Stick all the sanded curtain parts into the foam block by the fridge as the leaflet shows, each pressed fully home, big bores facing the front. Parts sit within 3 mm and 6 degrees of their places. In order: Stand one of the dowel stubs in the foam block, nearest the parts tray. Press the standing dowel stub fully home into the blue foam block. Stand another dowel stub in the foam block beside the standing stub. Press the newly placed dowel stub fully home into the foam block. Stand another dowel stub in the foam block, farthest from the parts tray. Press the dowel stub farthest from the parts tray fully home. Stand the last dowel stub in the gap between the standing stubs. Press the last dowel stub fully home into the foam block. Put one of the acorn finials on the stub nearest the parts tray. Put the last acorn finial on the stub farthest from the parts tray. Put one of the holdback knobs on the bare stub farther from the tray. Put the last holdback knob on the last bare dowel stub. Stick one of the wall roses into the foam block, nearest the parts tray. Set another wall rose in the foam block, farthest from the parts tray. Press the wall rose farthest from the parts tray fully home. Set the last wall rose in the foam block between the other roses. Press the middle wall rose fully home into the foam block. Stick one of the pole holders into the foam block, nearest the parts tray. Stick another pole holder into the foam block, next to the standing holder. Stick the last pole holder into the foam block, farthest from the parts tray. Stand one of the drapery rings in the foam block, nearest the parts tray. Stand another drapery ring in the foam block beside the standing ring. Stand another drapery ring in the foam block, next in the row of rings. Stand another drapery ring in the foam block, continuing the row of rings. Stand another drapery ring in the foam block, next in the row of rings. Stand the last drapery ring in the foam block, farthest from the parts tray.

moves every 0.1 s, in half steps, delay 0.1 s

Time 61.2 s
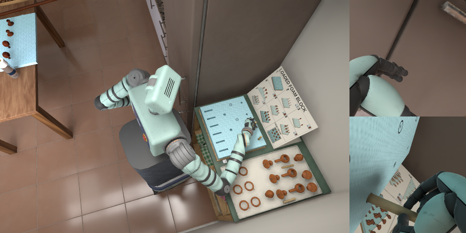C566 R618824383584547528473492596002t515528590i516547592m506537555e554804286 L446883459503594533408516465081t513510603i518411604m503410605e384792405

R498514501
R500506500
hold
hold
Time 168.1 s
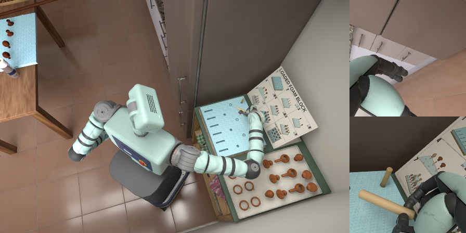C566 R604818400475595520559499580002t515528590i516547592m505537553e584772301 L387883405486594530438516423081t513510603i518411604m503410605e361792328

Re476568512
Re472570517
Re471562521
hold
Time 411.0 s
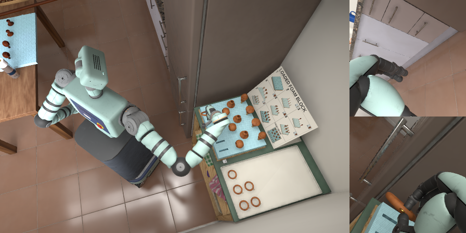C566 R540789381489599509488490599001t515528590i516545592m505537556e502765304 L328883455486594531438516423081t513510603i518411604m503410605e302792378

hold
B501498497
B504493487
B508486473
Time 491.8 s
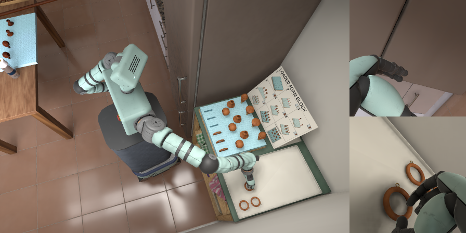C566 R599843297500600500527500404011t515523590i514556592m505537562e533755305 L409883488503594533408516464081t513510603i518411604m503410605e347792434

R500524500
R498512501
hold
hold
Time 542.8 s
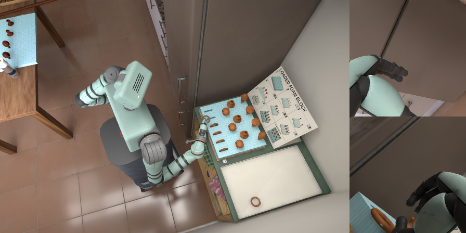C566 R539829386528561574522421557010t515523590i514556592m505537562e466828300 L415883465503594533408516464081t513510603i518411604m503410605e354792410

R502512499502502499500
R502500499
hold
hold
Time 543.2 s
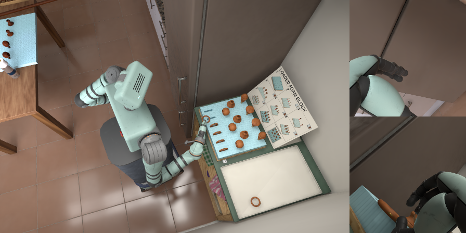C566 R539831385530560574523420555010t515523590i514556592m505537562e463828299 L415883465503594533408516464081t513510603i518411604m503410605e354792410

hold
R502498501
hold
R502498501
hold
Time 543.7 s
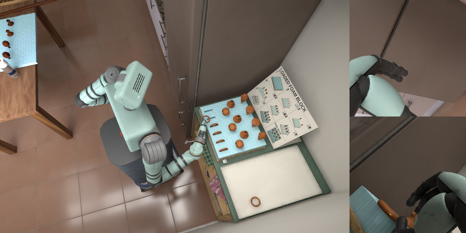C566 R539831385530560574522420556010t515523590i514556592m505537562e464828299 L415883465503594533408516464081t513510603i518411604m503410605e354792410

hold
R505508511e514500496
R510518522498502501500e524502498
R510518524e520504507
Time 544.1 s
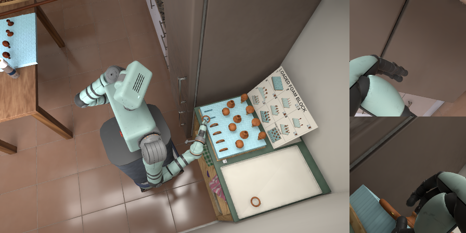C566 R540833387530560574523420556010t515523590i514556592m505537562e465828299 L415883465503594533408516464081t513510603i518411604m503410605e354792410

R507514521e512504513
R505508513
hold
hold
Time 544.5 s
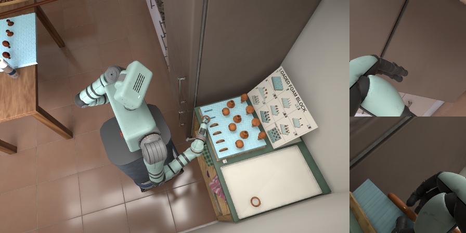C566 R542836391530561574523420556010t515523590i514556592m505537562e468829301 L415883465503594533408516464081t513510603i518411604m503410605e354792410

hold
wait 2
R501498498
hold
hold
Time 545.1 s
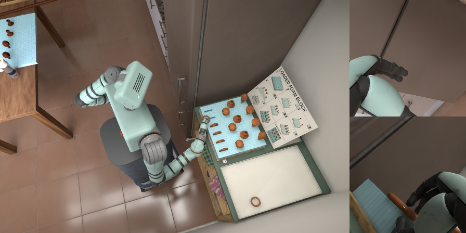C566 R542836391530561574523420556010t515523590i514556592m505537562e468829301 L415883465503594533408516464081t513510603i518411604m503410605e354792410

hold
Rt500505500i501495500
hold
Ri501495500
Ri500495500
Ri500495500
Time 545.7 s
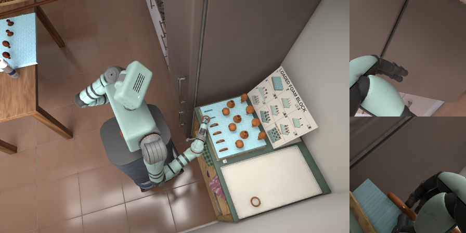C566 R542836391530561574523420556004t515528591i515551592m505537562e468828301 L415883465503594533408516464081t513510603i518411604m503410605e354792410

Rt500501500i501495500
Rt500503500i501495500
Rt500500499i500499499
Rt500502498i500498498m500500498
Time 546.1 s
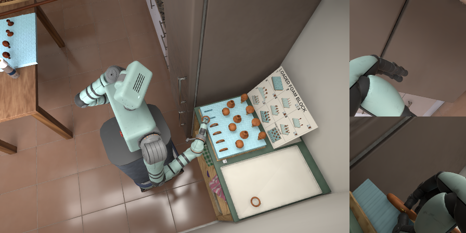C566 R542836391530561574523420556001t515528591i516547593m505537562e468828301 L415883465503594533408516464081t513510603i518411604m503410605e354792410

Rm500500497
R502496499t500504499i500496499
R502488499m500500497
R500482500
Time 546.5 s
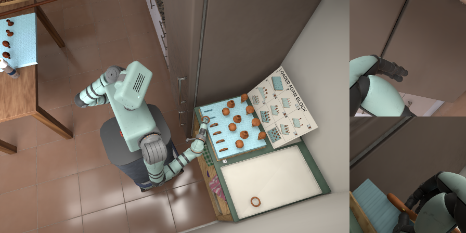C566 R542836391530561574523420556000t515529590i516546592m505537559e468828301 L415883465503594533408516464081t513510603i518411604m503410605e354792410

R501480502t501503499i501497498m500500497
R502484501
R502490499
hold
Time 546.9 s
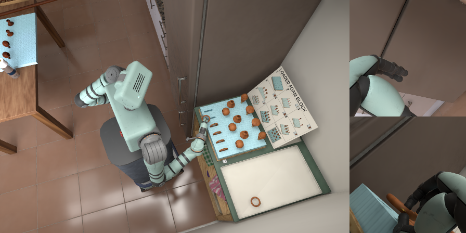C566 R542832391530561573523421556000t515529590i516546592m505537556e469828300 L415883465503594533408516464081t513510603i518411604m503410605e354792410

hold
R502478501495496503500
R505456503487492507500
R510452506475486515500
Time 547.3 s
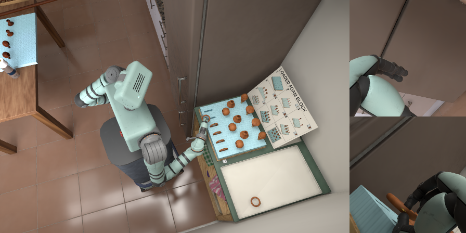C566 R542830391529562573523422558000t515529591i516546592m505537556e471828299 L415883465503594533408516464081t513510603i518411604m503410605e354792410

R515458509464480522500
R519468510458478523500
R519478510456476520500
R517486508453476518500
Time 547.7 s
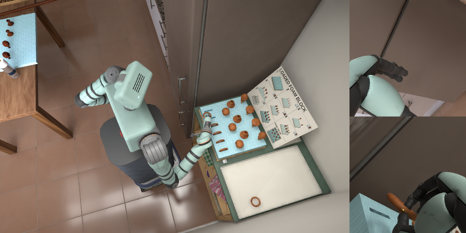C566 R544822392509581558523442578000t515529591i516546592m505537556e491825297 L415883465503594533408516464081t513510603i518411604m503410605e354792410

R515490509453478516500
R513492511452476515500
R513494511452476513500
R513494511453476510500
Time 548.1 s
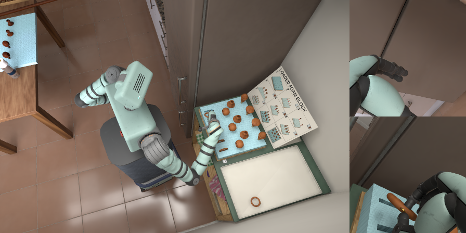C566 R547821393491596525513477596000t515529591i516546592m505537556e519812300 L415883465503594533408516464081t513510603i518411604m503410605e354792410

R511496512453476508500
R511496512452478506500
R509496512451478502500
R509498512451476500500
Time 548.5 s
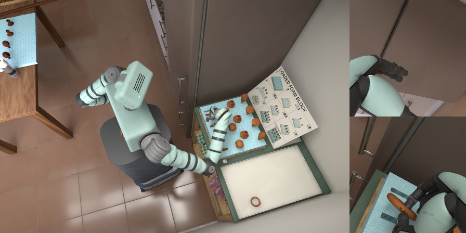C566 R549821394483598486495514599000t515529591i516546592m505537556e538795312 L415883465503594533408516464081t513510603i518411604m503410605e354792410

R509498512452476498500
R507500513451478496500
R507502511453478494500
R506508507466482494500
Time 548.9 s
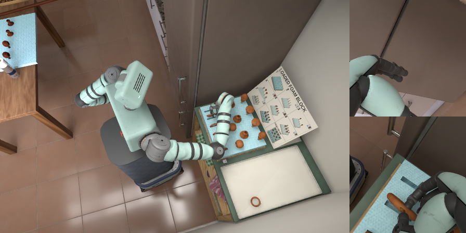C566 R552821396490584448479550584000t515529591i516546592m505537556e547779329 L415883465503594533408516464081t513510603i518411604m503410605e354792410

R503512503478488495500
R500508500
hold
hold
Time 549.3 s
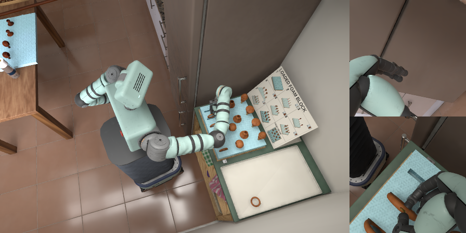C566 R553823396498573432473565571000t515529591i516546592m505537556e547773340 L415883465503594533408516464081t513510603i518411604m503410605e354792410

R499496498499500498500
hold
hold
R498498499
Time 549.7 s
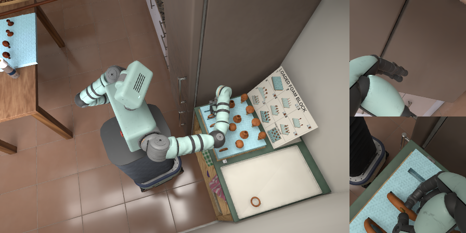C566 R553823396498573431473566570000t515529591i516546592m505537556e547773340 L415883465503594533408516464081t513510603i518411604m503410605e354792410

hold
R499502498
R500508500498498499500
R498512501
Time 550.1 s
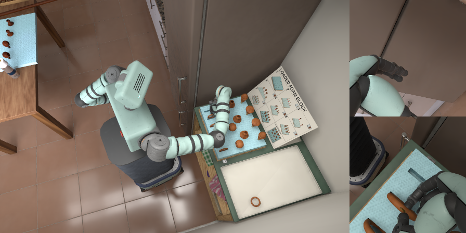C566 R553824396499573431473566570000t515529591i516546592m505537556e547773340 L415883465503594533408516464081t513510603i518411604m503410605e354792410

R498514501498500499500
R498514499
R497514497
R497514497
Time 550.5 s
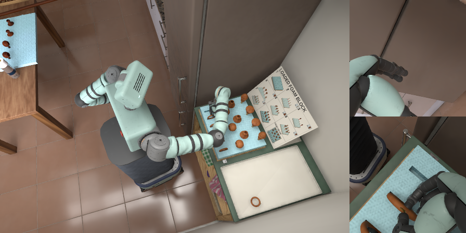C566 R553828396499571430474568569000t515529591i516546592m505537556e546775341 L415883465503594533408516464081t513510603i518411604m503410605e354792410

R498514499
R498510499
hold
hold
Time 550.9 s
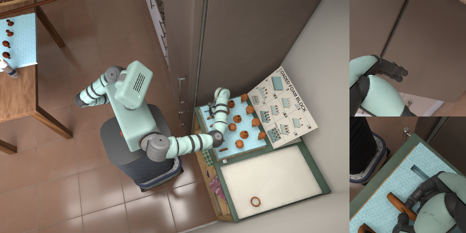C566 R553831396499571430474567569000t515528590i516545591m505537556e545777341 L415883465503594533408516464081t513510603i518411604m503410605e354792410

Rt501503499i500499500
Rt500501500
Rt500499500i500501500
Rt500499500
Rt500498500i500502500
Rt500498500i500503500
Rt500495500i499508500m500500501
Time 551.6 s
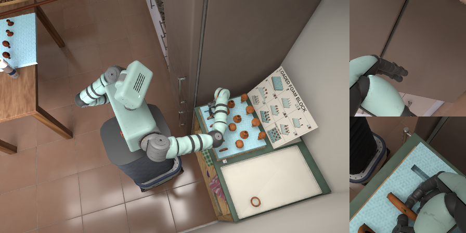C566 R553831396499571430474567569003t515526591i516547592m505537556e545777341 L415883465503594533408516464081t513510603i518411604m503410605e354792410

Ri499508500m500500504
Rt500498500i499506500m500500505
Rm500500504
Rm500500503
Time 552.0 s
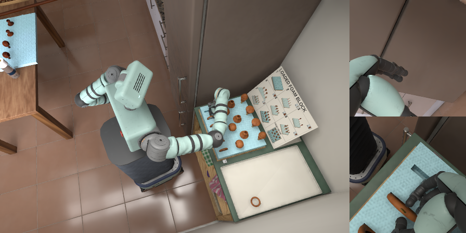C566 R553831396500571430474567569011t515522591i515555592m505537559e545777341 L415883465503594533408516464081t513510603i518411604m503410605e354792410

Rt500501500
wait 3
R498496499
hold
R498496499
hold
hold
R497488505
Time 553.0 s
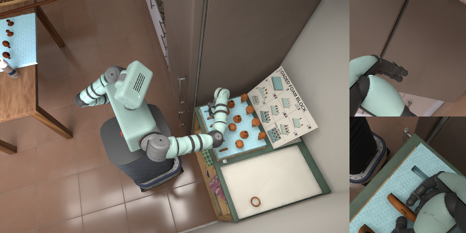C566 R552831396500571430474567569011t515523591i515556592m505537562e545777341 L415883465503594533408516464081t513510603i518411604m503410605e354792410

R497476513
R498460515502496499500
R500444508502490501500
R512440476506474500500
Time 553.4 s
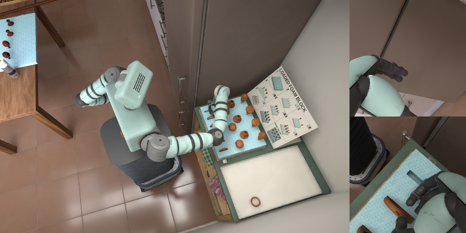C566 R552826399501572430473567569011t515523591i515556592m505537562e546774343 L415883465503594533408516464081t513510603i518411604m503410605e354792410

R521444439511456501500
R525458421513448503500
R528470416514446505500
R528478416512446507500
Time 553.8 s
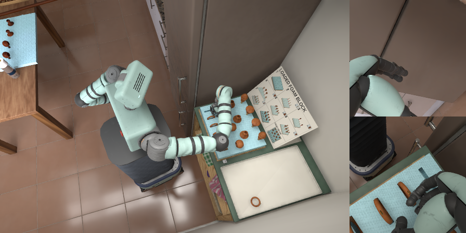C566 R557815389519577439453562563011t515523591i515556592m505537562e550766331 L415883465503594533408516464081t513510603i518411604m503410605e354792410

R528482418510446508500e501482417
R528486418508446508500
R530490418509446510500
R530492418507446511500
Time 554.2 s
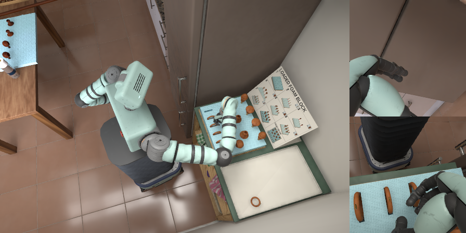C566 R564812372537583459427554543011t515523591i515556592m505537562e551761312 L415883465503594533408516464081t513510603i518411604m503410605e354792410

R530496418507444511500
R530496418505446513500
R531496420505446513500
R531496422503446512500
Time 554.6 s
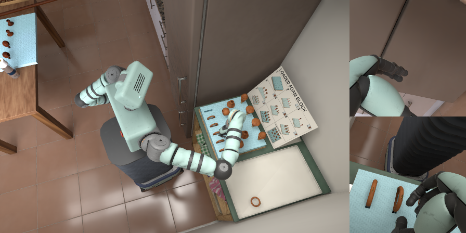C566 R571811354542589481411545511011t515523591i515556592m505537562e547755297 L415883465503594533408516464081t513510603i518411604m503410605e354792410

R531496422501446512500
R533496421499444513500
R533496421499446513500
R533496421497446513500
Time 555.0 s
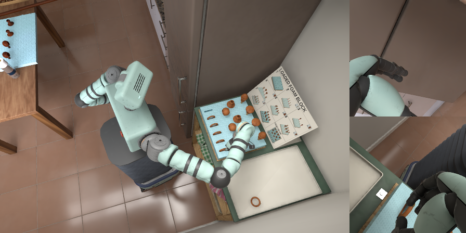C566 R579811337537593501410536474011t515523591i515556592m505537562e543748288 L415883465503594533408516464081t513510603i518411604m503410605e354792410

R534496423495444512500
R532498424495444512500
R532500425493446512500
R534502425490446511500
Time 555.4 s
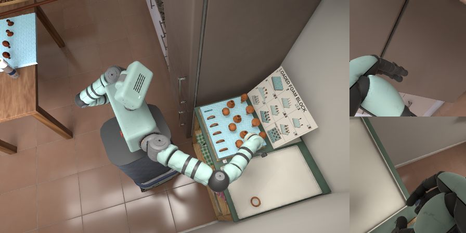C566 R586811320524596512426526438011t515523591i515556592m505537562e541744284 L415883465503594533408516464081t513510603i518411604m503410605e354792410

R534504425490446509500
R534510425489444507500
R532516425489444507500
R533524427487446505500
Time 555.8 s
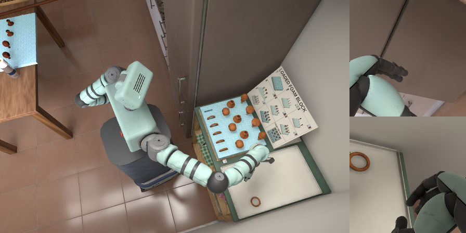C566 R593813302510599514457517411011t515523591i515556592m505537562e539742282 L415883465503594533408516464081t513510603i518411604m503410605e354792410

R533532427486446504500
R531544430486446504500
R530558434488448501500
R525572446489458499500
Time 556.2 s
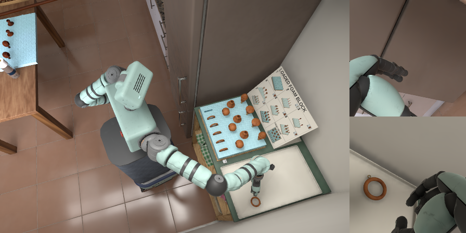C566 R600821285500600507495507400011t515523591i515556592m505537562e538745280 L415883465503594533408516464081t513510603i518411604m503410605e354792410

R519578460491468498500
R510570477495480497500
R504554493497490497500
R501530502
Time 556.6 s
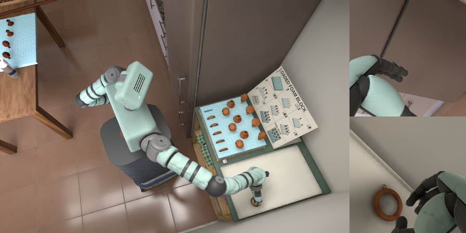C566 R604838275499600501520501402011t515523591i515556592m505537562e539754280 L415883465503594533408516464081t513510603i518411604m503410605e354792410

hold
R499498502
hold
hold
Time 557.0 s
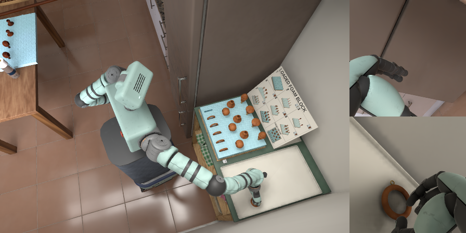C566 R604842275500600500522500402011t515523591i515556592m505537562e540757281 L415883465503594533408516464081t513510603i518411604m503410605e354792410

hold
R499496504
hold
hold
R499496502
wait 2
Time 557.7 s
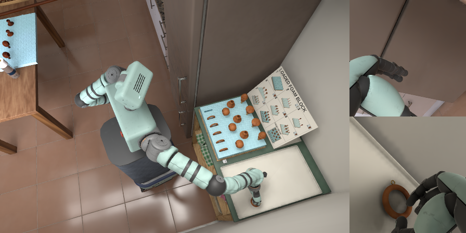C566 R604842276500600500522500402011t515523591i515556592m505537562e540757281 L415883465503594533408516464081t513510603i518411604m503410605e354792410

R501510502500498500500
R502524501500494500500
R502526501
R501520502
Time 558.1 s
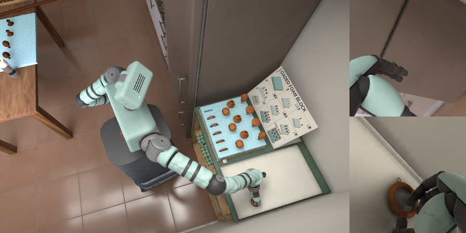C566 R605846276499600500524500403011t515523591i515556592m505537562e540759282 L415883465503594533408516464081t513510603i518411604m503410605e354792410

R498510501
hold
Ri499500501
hold
Rt500502500i500498501
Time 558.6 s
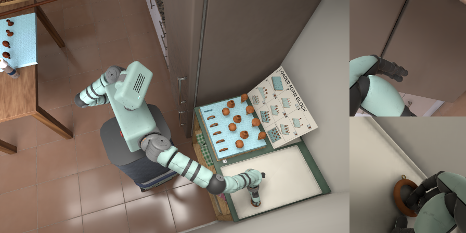C566 R605848276500600500524500403010t515523590i515555591m505537562e540761283 L415883465503594533408516464081t513510603i518411604m503410605e354792410

Rt500504500i501496501
Rt500504500
Rt500503500i500496501
Rt500502500i500496501
Rt500502500i500496501
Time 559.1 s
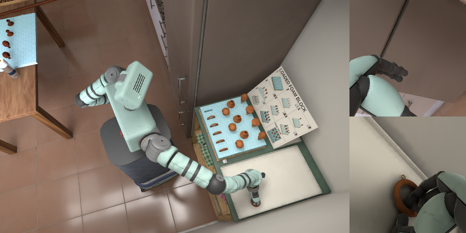C566 R605848276500600500524500403004t515527590i515551591m505537562e540761283 L415883465503594533408516464081t513510603i518411604m503410605e354792410

Ri500496500
Rt500503500i501496500
Rt500500499i500499499
Rt500501499i500499499m500500498
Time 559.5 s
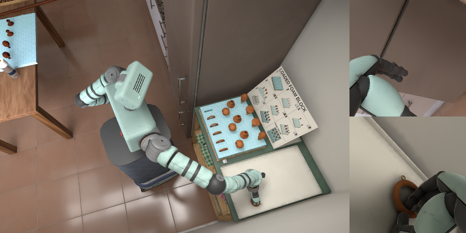C566 R605848276500600500524500403000t515529591i516547591m505537562e540761283 L415883465503594533408516464081t513510603i518411604m503410605e354792410

R499498502m500500497
R499492502t500503499i500497500
R500484500m500500497
R500478500
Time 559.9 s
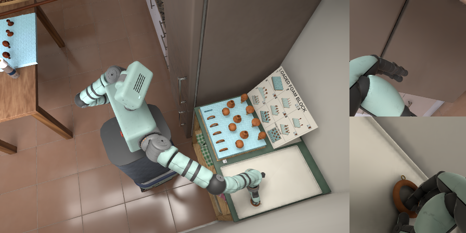C566 R605848276500600500524500403000t515529590i516547591m505537560e540761283 L415883465503594533408516464081t513510603i518411604m503410605e354792410

R498478501m500500497
R496484501i501497498
R499492502t501503499
hold
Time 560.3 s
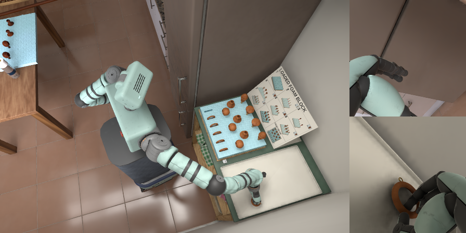C566 R605845276500600500524500403000t515529590i516546592m505537556e540758282 L415883465503594533408516464081t513510603i518411604m503410605e354792410

hold
R497470505500502500500
R493444512500504500500
R485426529500512500500
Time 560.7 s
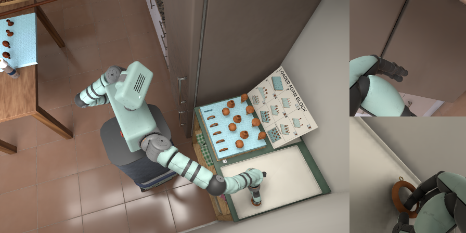C566 R605842276500600500524500403000t515529590i516546591m505537556e540757281 L415883465503594533408516464081t513510603i518411604m503410605e354792410

R477416547498520499500
R469424564498528501500
R465438579499532502500
R461450589499536502500
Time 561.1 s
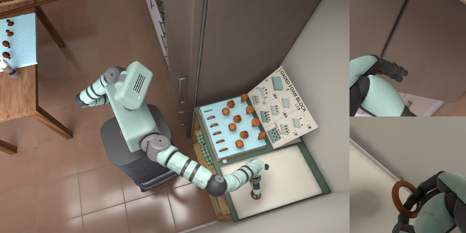C566 R600826286501600500510500401000t515529590i516546591m505537556e539747281 L415883465503594533408516464081t513510603i518411604m503410605e354792410

R458462594498540501500
R457470596496540501500
R455478598497540503500
R453486599499542502500
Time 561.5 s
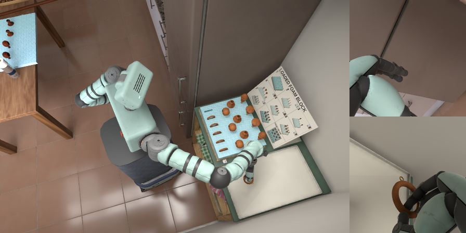C566 R592818306501600498482498402000t515529590i516546591m505537556e543743289 L415883465503594533408516464081t513510603i518411604m503410605e354792410

R453490599499542502500
R453494599499542502500
R453498599499542502500
R453498599499542502500
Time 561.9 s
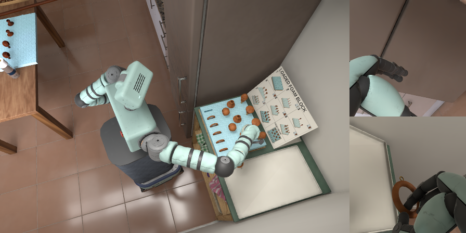C566 R582816327499600496452496412000t515529590i516546591m505537556e548745301 L415883465503594533408516464081t513510603i518411604m503410605e354792410

R453498599501542502500
R453498599501542502500e511540551
R453498599499542502500e507544550
R455498598501542502500
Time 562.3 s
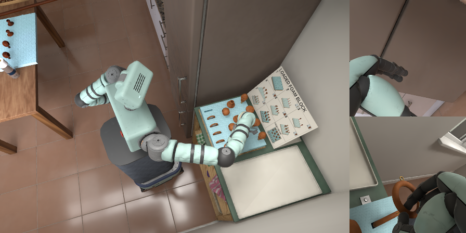C566 R572816349497600496427495432000t515529590i516546591m505537556e551751312 L415883465503594533408516464081t513510603i518411604m503410605e354792410

R455500596501542502500
R453502597501542504500
R453502597501542504500
R453504597501542502500
